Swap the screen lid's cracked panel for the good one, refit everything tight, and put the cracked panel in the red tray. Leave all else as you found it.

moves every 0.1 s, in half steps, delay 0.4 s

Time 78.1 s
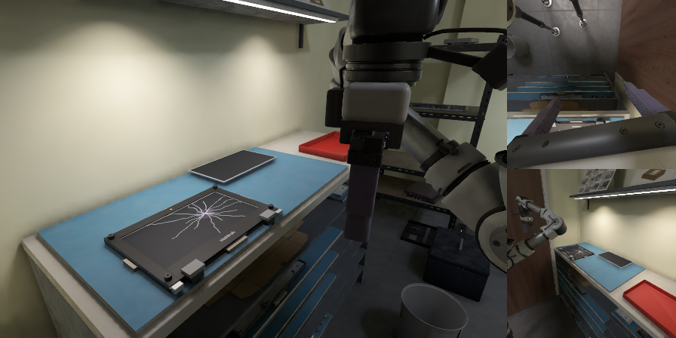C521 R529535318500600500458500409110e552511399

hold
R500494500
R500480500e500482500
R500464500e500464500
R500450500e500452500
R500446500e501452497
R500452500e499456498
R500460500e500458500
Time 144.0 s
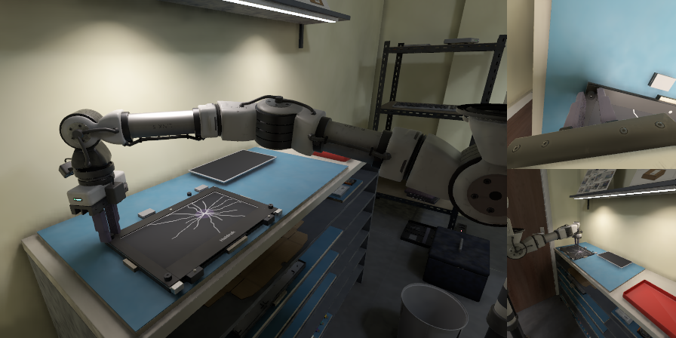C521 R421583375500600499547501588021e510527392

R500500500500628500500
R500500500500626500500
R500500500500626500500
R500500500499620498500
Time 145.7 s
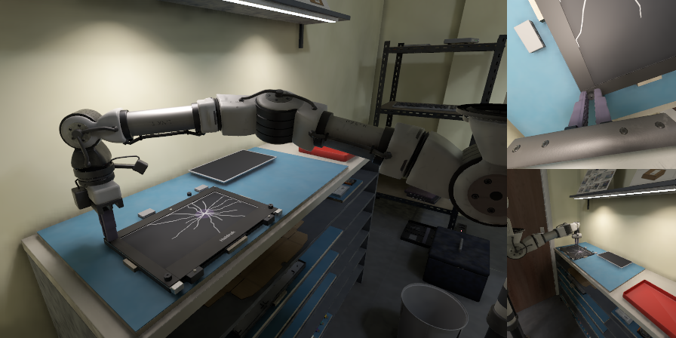C521 R421583375500600499573500432012e511524391

R500500500500372500500
R500500500500372500500
R500500500500372500500
R500500500500374500500
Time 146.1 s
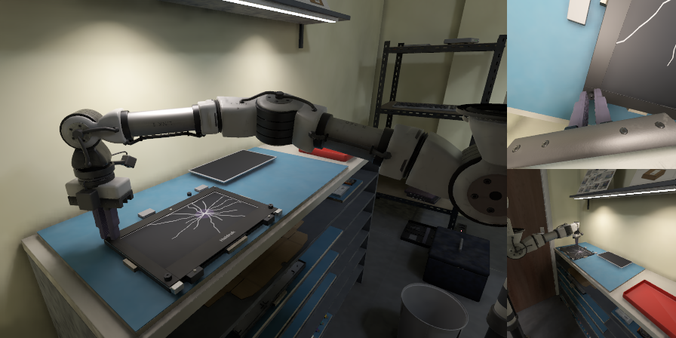C521 R421583375499600500600501509012e511526392

R500500500500374500500
R500500500500372500500
R500500500500372500500
R500500500500372500500
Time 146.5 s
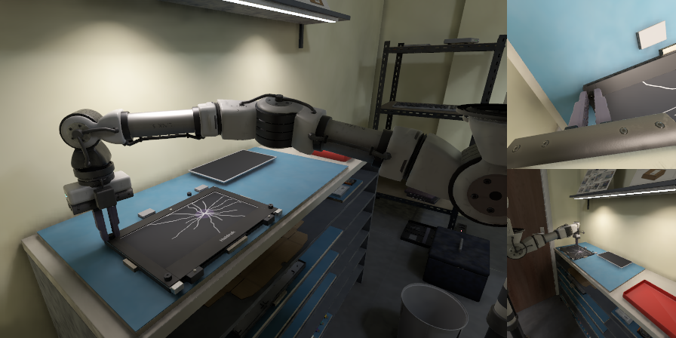C521 R421583375500600500547501589012e510527392

R500500500500372500500
R500500500500372500500
R500500500500372500500
R500500500500372500500
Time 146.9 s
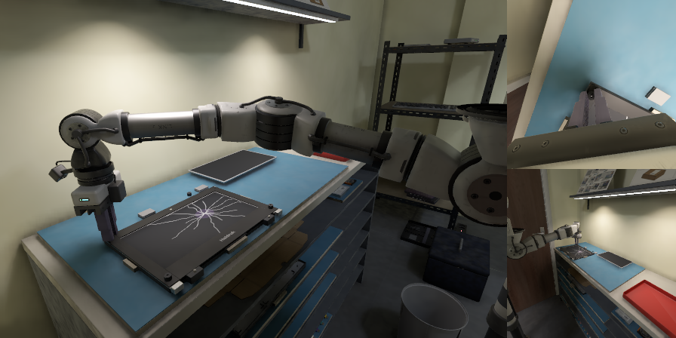C521 R421583375500600500461500592012e510528392

R500500500500372500500
R500500500500374500500
R500500500500374500500
R500500500500372500500
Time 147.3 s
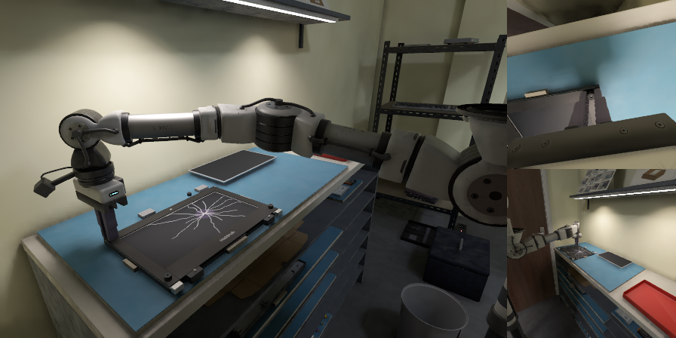C521 R421583375500600500407500537012e510529392

R500500500500372500500
R500500500500372500500
R500500500500380500500
R500500500500422500500
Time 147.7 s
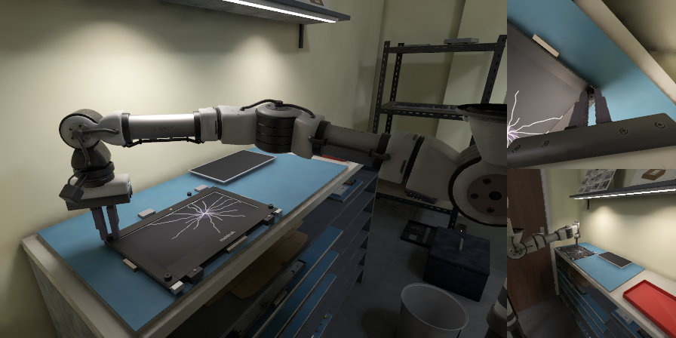C521 R421583375499600500412499452012e510530392

R500500500500468500500
hold
hold
R500500500500502500510
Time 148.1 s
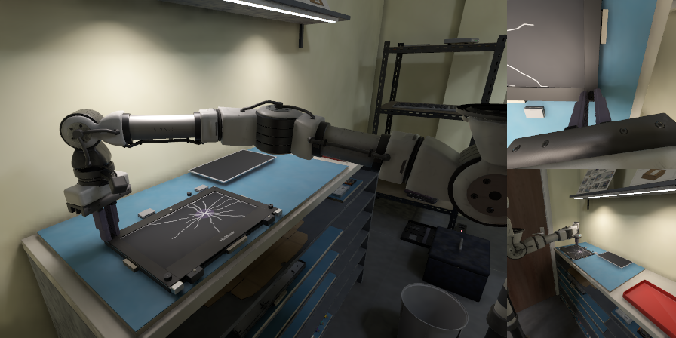C521 R421583375499600500481500402012e510531393

R500500500500504500500
R500500500500506500500
R500500500500514500500
R500500500500554500500
